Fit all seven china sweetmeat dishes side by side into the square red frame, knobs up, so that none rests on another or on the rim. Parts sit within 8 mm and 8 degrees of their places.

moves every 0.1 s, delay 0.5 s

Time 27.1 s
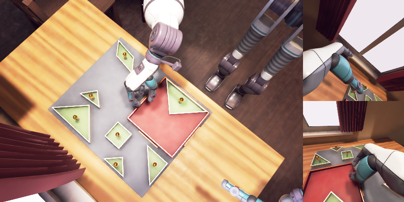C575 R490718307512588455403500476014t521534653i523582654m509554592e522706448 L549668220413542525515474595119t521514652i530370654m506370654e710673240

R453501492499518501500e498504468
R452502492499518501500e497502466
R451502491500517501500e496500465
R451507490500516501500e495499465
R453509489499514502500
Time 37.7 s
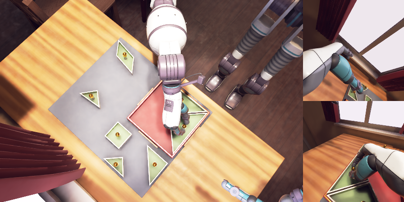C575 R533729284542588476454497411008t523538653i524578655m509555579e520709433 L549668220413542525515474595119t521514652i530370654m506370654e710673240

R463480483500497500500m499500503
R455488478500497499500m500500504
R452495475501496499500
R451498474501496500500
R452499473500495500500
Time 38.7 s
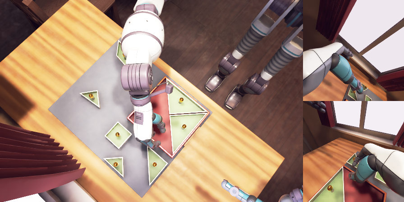C575 R506718273545587480461499408014t522534653i523583655m509555592e511700419 L549668220413542525515474595119t521514652i530370654m506370654e710673240

R456507474500497501500
R461512476500498501500
R471517481500499501500
R483521486
R494522492500500502500
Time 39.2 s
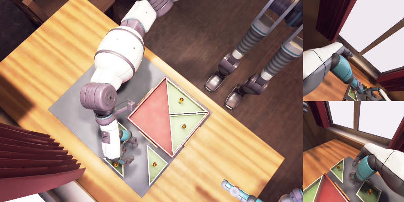C575 R480719258547587485471499404014t522534653i523583655m509555593e506692393 L549668220413542525515474595119t521514652i530370654m506370654e710673240

R500518496
R501512499
R501506500
hold
hold
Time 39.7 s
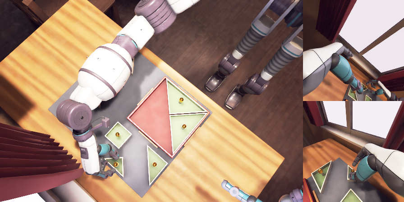C575 R467727250548587486474499404014t522534653i523583655m509555593e508686376 L549668220413542525515474595119t521514652i530370654m506370654e710673240

hold
hold
R501501501t500503500i500497500
R501502502i500497499m500500499
Rt499500500i500499500m499500500
Rt499502500i500497500
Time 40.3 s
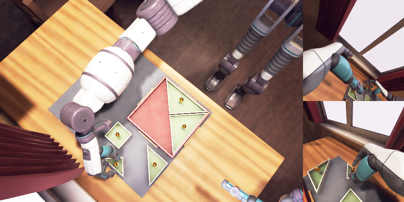C575 R467731249547587486473499404014t522534653i523583655m509555593e509687376 L549668220413542525515474595119t521514652i530370654m506370654e710673240

Rt499504500m500500501
Rt500504500i500496500
Rt500504500i500496500
Rt500504500i500496500
Ri500496500
Rt500499500i500495500
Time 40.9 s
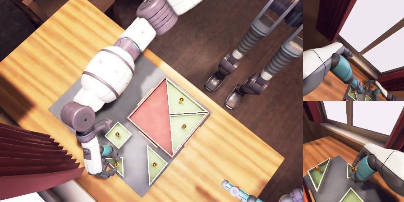C575 R468731250547587486473499404010t521536653i523580655m508555592e509688377 L549668220413542525515474595119t521514652i530370654m506370654e710673240

Rt500502499i500498499
R500501500t501506498i501495498m500500497
Rt501508498i501495498m500499496
hold
Rm500500496
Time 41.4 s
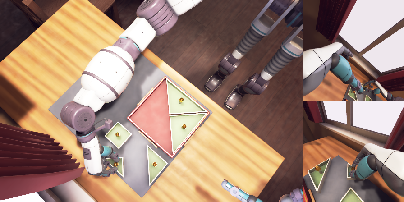C575 R468731250547587486473499404004t521540653i524574655m509555593e509688377 L549668220413542525515474595119t521514652i530370654m506370654e710673240

Rm500500496
Ri501494498m500500496
R500499500m500500496
R500492500
R500482500m500500496
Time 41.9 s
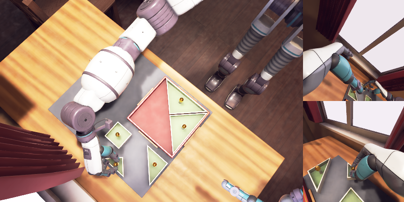C575 R468731250547587486473499404002t521541653i524574655m509554589e509688377 L549668220413542525515474595119t521514652i530370654m506370654e710673240

R501468501500503500500e491491510
R503460505500506500500m500500497e489493519
R508460515500511500500e489501535
R514468525500515499500m500501498e491510549
R518480532500518499500
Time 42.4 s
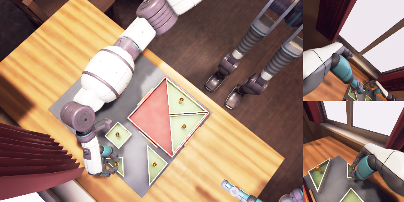C575 R468728250547587486473499404002t521541653i524573654m509554583e508687378 L549668220413542525515474595119t521514652i530370654m506370654e710673240

R520487534500519499500
R520495533500519499500
R520498531500519499500
R519500530500519499500
R519500529500519499500
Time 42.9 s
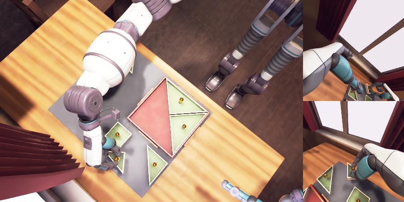C575 R472711258542588477454499411002t521541653i524573654m509555579e504689397 L549668220413542525515474595119t521514652i530370654m506370654e710673240

R518500528500519499500
R518501528500519500500
R517500527500519500500
R517501527501519500500
R517501527501519499500
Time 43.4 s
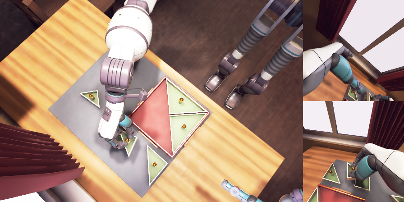C575 R481710272533587465429499430002t521541653i524573654m509555579e505694417 L549668220413542525515474595119t521514652i530370654m506370654e710673240

R518502527501519500500
R518501527501519500500
R518501527502519500500e513512506
R518501528502519499500e513512504
R519502529502519500500e514513503
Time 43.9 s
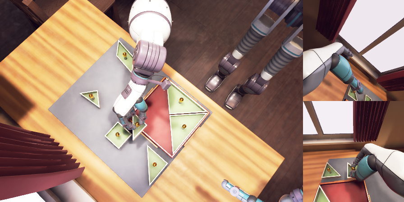C575 R490709286520587454409498458002t521541653i524573654m509555579e512700431 L549668220413542525515474595119t521514652i530370654m506370654e710673240

R521503531502519500500e515515502
R522504532501519500500e516515501
R521507531501518499500e516515503
R519512529502516499500
R515517523502512500500
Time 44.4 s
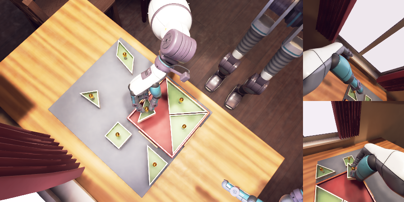C575 R498709300504586450400499490002t521541653i524573654m509555579e519707436 L549668220413542525515474595119t521514652i530370654m506370654e710673240

R511522516502509500500
R506521509
R503517503
R500510501
R500505500
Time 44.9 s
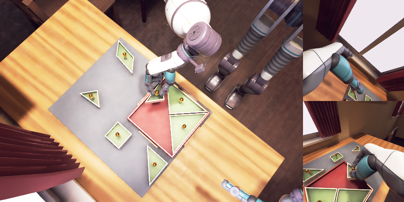C575 R508712315489586451402499521002t521541653i524573654m509555579e527714440 L549668220413542525515474595119t521514652i530370654m506370654e710673240

hold
hold
Rt502507499i500495499m500501500
hold
hold
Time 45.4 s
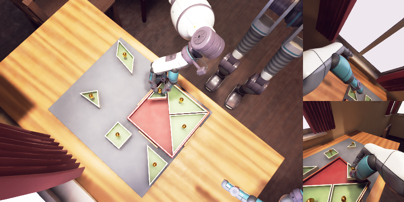C575 R510720319486587452403499526002t521541653i524573654m509555579e533718443 L549668220413542525515474595119t521514652i530370654m506370654e710673240

Ri501493498
hold
R500501500502501499500e497499495
R500503500504502498500e497500491
R500507499503501498500
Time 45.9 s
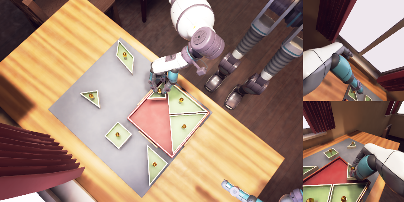C575 R511720319486587453403499526002t522542653i524574655m509556579e533718443 L549668220413542525515474595119t521514652i530370654m506370654e710673240

R500511499
R501513501
R501511502
R502509505
R502507508
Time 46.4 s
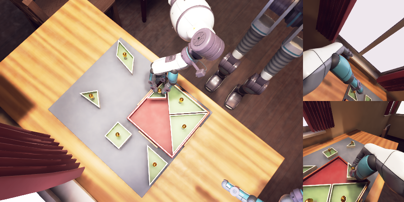C575 R511721319487589455404500527002t522542653i524574655m509556579e532717441 L549668220413542525515474595119t521514652i530370654m506370654e710673240

R503504509
R503502508
R502502506e499497507
R501502504e498497505
R500502501
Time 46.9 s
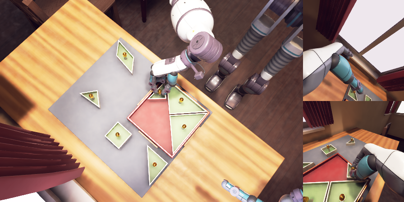C575 R511727320488589456404500527002t522542653i524574655m509556579e534718444 L549668220413542525515474595119t521514652i530370654m506370654e710673240

hold
R500501500
hold
hold
hold
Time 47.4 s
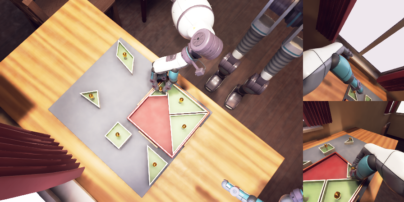C575 R512728323488589456404500527002t522542653i524574655m509556579e535717448 L549668220413542525515474595119t521514652i530370654m506370654e710673240

R499500501500499500500
R499500501500497500500
hold
R500501501t500505499i501495499
R500501500t500502500i500498500
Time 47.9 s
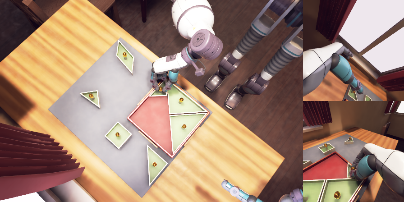C575 R512729323488589456404500527002t522542653i524574655m509556579e535717448 L549668220413542525515474595119t521514652i530370654m506370654e710673240

Rt500499500i500501500
hold
Ri500501500
Rt500499500i500501500
Rt500497500i499504500
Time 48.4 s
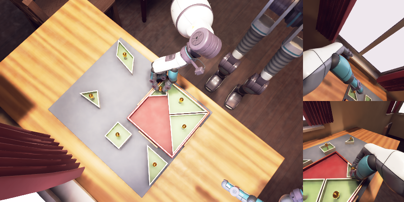C575 R512729323489589455403500524003t522542654i524574655m509556579e534716450 L549668220413542525515474595119t521514652i530370654m506370654e710673240

Rt500495500i499505500
Ri499503500m500500501
Rt500498500i500501500m500501504
R500498500m500498508
R499489501t500498500i500503500m500496507
R496479498m500499507
R485474486500501500500m500500506e487497477
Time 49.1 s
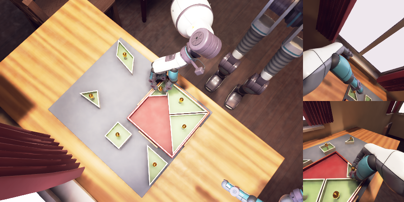C575 R512729323489589455403500524010t522537654i523579655m509556579e535716450 L549668220413542525515474595119t521514652i530370654m506370654e710673240

R474477473500503500500m499502504e484499462
R465486462500504500500m499500503e486501454
R462495457500505500500m500500502e490503451
R460498455499506501500e492501451
R460499456498507501500e494500452
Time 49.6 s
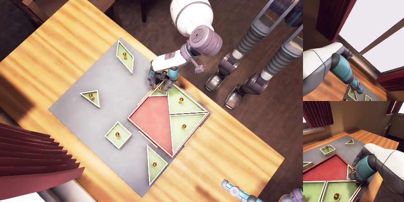C575 R511724323489589455403500525013t521534654i523582655m509554588e533716449 L549668220413542525515474595119t521514652i530370654m506370654e710673240

R461502456498507501500e495498453
R462505456499506502500e496497454
R465510458499505502500e498496459
R469514463499505501500e500496465
R476518471499504501500e502498474
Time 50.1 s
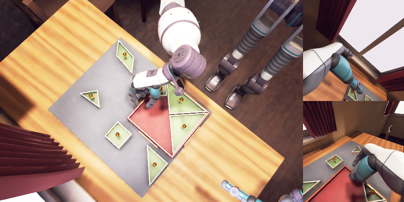C575 R492719303485589456406501533014t521534654i523583655m509554593e527716426 L549668220413542525515474595119t521514652i530370654m506370654e710673240

R483520479
R491521488
R496516494
R499510498
hold
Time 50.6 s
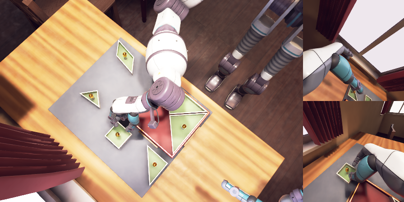C575 R474723283481588457409501542014t521534654i523583655m509554593e525714404 L549668220413542525515474595119t521514652i530370654m506370654e710673240

R500501500
hold
hold
hold
R499501501t500502500i500497500
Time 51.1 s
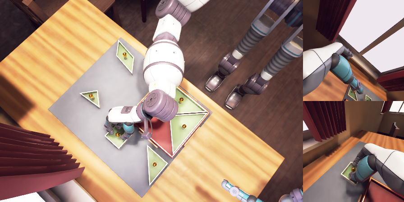C575 R470730278480588457409500543014t521534654i523583655m509554593e527715399 L549668220413542525515474595119t521514652i530370654m506370654e710673240

R499502502t500504499i500496499m500500499
R499502502t500502500i500498500m499500500
Rt500504500i500496500
Rt500504500i500496500m500500501
Rt500505500i501494500
Rt500505500i501495500
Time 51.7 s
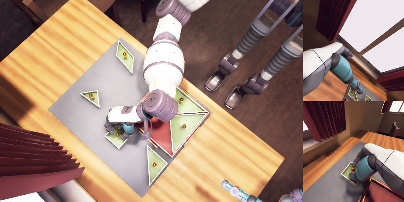C575 R470731278479588457410500543011t521535653i523581655m509554593e527715399 L549668220413542525515474595119t521514652i530370654m506370654e710673240

Rt500499500i501495500
Rt500502499i500499499
Rt500505498i500496498m500500498
Rt501510498i501493498m500499496
Ri501492498
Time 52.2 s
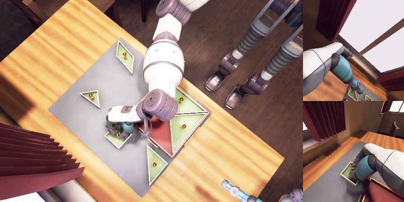C575 R470731278479588457410500543005t522540654i524575655m509554593e527715400 L549668220413542525515474595119t521514652i530370654m506370654e710673240

Rt501509498m500500496
Rm500500496
Rm500500496
R500499500m500500496
R500491500
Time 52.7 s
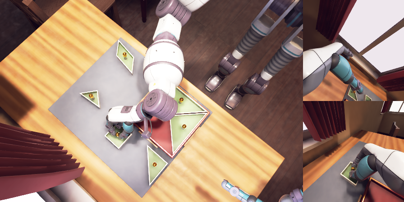C575 R470731278479588457410500543002t522541653i524574655m509554591e527715400 L549668220413542525515474595119t521514652i530370654m506370654e710673240

R500481500m500500496
R501466501499497500500e489490500
R505458504500493500500m500500496e485487506
R514459512500488500500e485489518
R524468519500483500500e488493530
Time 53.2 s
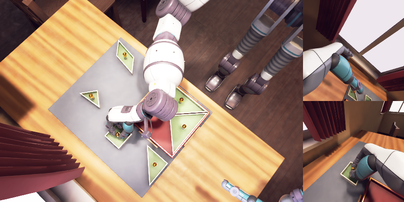C575 R470731278479588457410500543002t522541653i524574655m509554585e527715400 L549668220413542525515474595119t521514652i530370654m506370654e710673240

R530481523500481500500m500502499e491497541
R531489524500480500500e493496544
R531496523500479499500e495495546
R531499523500479499500e496494547
R531501523500479499500e497492547
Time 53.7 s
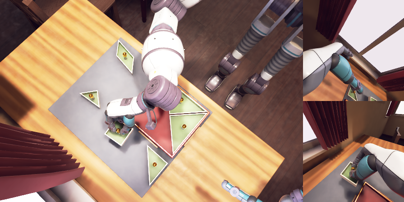C575 R474714281484587454405500532002t521542653i524574655m509554580e522711402 L549668220413542525515474595119t521514652i530370654m506370654e710673240

R532502524500479499500e497489547
R532505524500481499500e498488546
R531509522500483499500e500489543
R525516518500486499500e503492536
R518520513500490499500e505495529
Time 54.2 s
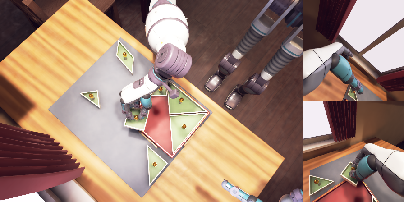C575 R492710293502588452400499494003t521542653i524574655m509556579e518708428 L549668220413542525515474595119t521514652i530370654m506370654e710673240

R511521508e506499519
R505516503500498499500
R501510501
R500505500
hold
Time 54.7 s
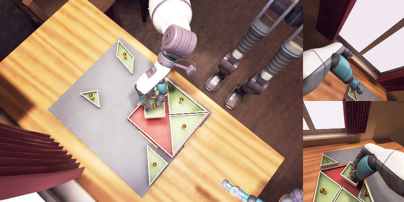C575 R505714303514588455405499469003t521542653i524574655m509556579e519704444 L549668220413542525515474595119t521514652i530370654m506370654e710673240

hold
hold
R501502501500502501500
R502505501500504502500
R502509501
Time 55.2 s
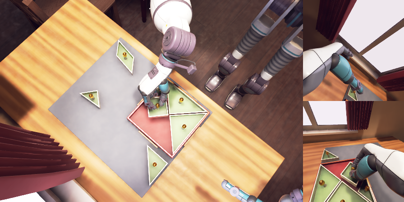C575 R507720304516588455406500466003t521542653i524574655m509556579e521704449 L549668220413542525515474595119t521514652i530370654m506370654e710673240

R501511500
R500513500
R500512501
R501510503
R503506505
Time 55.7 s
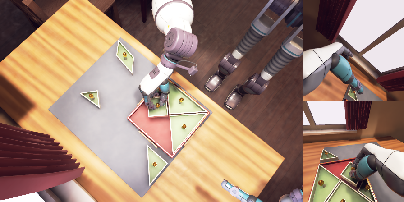C575 R508722304513588455405499470003t521542653i524574655m509556579e523706449 L549668220413542525515474595119t521514652i530370654m506370654e710673240

R503504505
R502502505
R502502503
R501502502
hold
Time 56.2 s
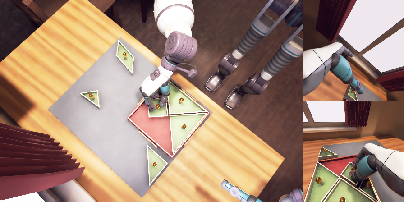C575 R508728305513588455405498470003t521542653i524574655m509556579e524707451 L549668220413542525515474595119t521514652i530370654m506370654e710673240

R500501500
hold
hold
hold
R500501500t501504499i501496499
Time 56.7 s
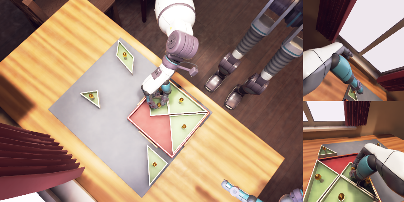C575 R509729307513588455405498470003t521542653i524574655m509556579e526707453 L549668220413542525515474595119t521514652i530370654m506370654e710673240

Rt499500500i500500501
Rt500499500i500501500
Rt500499500
Rt500499500i500501499
Rt500499500
Rt500496500i499504500
Rt500495500i499504500
Rt500497500m500500502
Rm500498505
R499494501t501499500i500502500m500499509
R497484503t501498500i500502500m500499505e493492501
